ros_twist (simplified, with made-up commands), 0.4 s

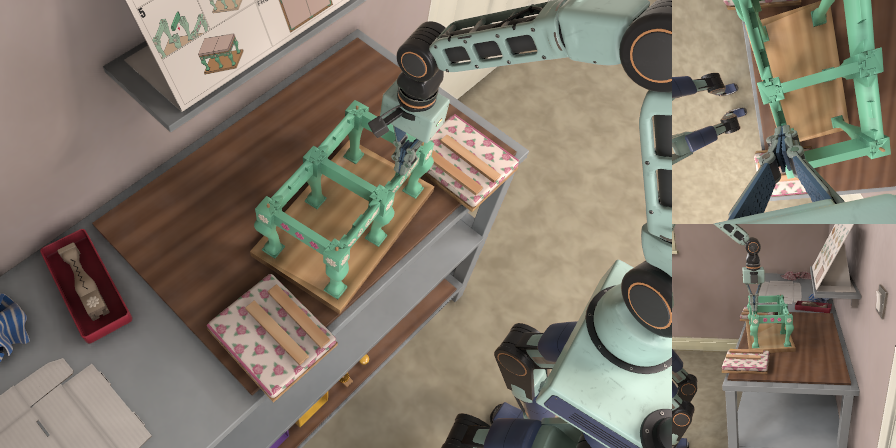R 499 -73 982, 1 0 -100, 100 -1 1, 0. Base. Camera 204 609 1966, 28 -44 -85, -82 -57 2

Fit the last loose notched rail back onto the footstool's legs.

twist: {linear: {x: 0.000, y: -0.008, z: -0.018}, angular: {x: 0.00, y: 0.00, z: 0.00}}
gripper: {position: 0.000}
cmd_vel: {linear: {x: 0.000, y: 0.000}, angular: {z: 0.000}}
